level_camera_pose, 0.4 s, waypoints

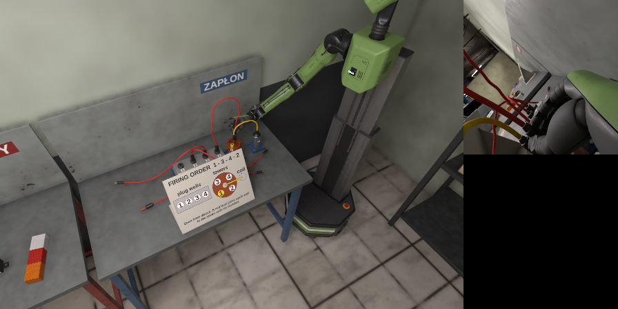R 7 1177 1236, -25 11 -96, -97 -4 25, 10, tips 15 32 124, 23 57 125, 6 57 125, -10 43 56. Base. Camera 1348, -1 75 67, 100 1 0
R502794559475511404403496525010t500500500i500500500m500500500r500500500 B500500500

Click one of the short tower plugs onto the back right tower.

R502795559475511404403495525000t502518494i499491497m500490495
